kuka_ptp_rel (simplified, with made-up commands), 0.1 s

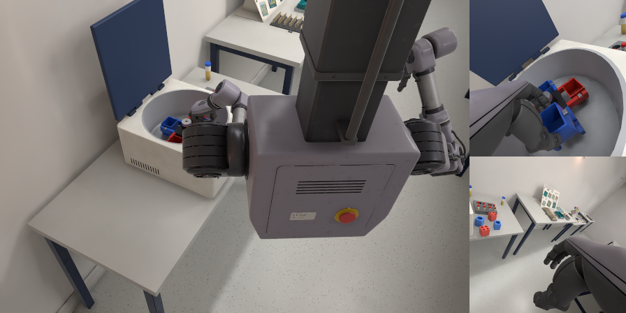R joints 32 41 123 43 -110 22, 504 -400 479, 0 -1 -100, 100 -1 0, 53, tips 15 13 124, 24 81 125, 5 81 125, -11 40 66, -27 38 59. L joints 35 -13 56 -45 -78 70, 636 239 194, 0 0 -100, -50 -87 0, 45, tips 15 -16 125, 23 -76 125, 5 -76 126, -12 -43 56, -28 -40 51. Torso joints 527. Base. Camera -524 218 1183, 70 -7 -71, -6 -100 4

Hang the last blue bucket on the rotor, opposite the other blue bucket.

R: GRIP(52.9)
L: PTP_REL {A1 0.13, A2 0.02, A3 -0.24, A4 0.19, A5 -0.32, A6 -0.19}
L: GRIP(30.0)
